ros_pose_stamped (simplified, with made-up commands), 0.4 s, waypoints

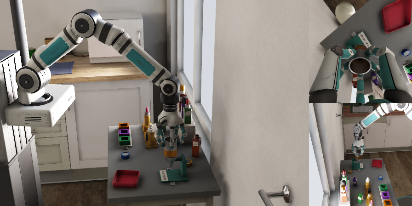R 653 -67 168, 0 0 -100, -26 97 0, 46, tips 0 -32 146, 29 -9 145, 17 25 145, -19 25 146, -31 -10 146. Camera 789 -1593 968, -12 92 -38, 99 12 -2
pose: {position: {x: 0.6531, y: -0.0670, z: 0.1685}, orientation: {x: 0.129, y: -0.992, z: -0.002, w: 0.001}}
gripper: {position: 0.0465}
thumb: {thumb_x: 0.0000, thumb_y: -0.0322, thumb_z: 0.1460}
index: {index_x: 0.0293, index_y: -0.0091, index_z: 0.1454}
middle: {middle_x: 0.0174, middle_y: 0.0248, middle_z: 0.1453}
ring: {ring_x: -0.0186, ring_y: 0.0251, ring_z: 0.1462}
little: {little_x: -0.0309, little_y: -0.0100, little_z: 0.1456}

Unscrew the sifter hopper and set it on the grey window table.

pose: {position: {x: 0.6538, y: -0.0677, z: 0.1697}, orientation: {x: 0.531, y: -0.848, z: -0.002, w: 0.003}}
gripper: {position: 0.0336}
thumb: {thumb_x: 0.0000, thumb_y: -0.0323, thumb_z: 0.1450}
index: {index_x: 0.0284, index_y: -0.0091, index_z: 0.1454}
middle: {middle_x: 0.0174, middle_y: 0.0238, middle_z: 0.1453}
ring: {ring_x: -0.0186, ring_y: 0.0240, ring_z: 0.1461}
little: {little_x: -0.0309, little_y: -0.0100, little_z: 0.1465}
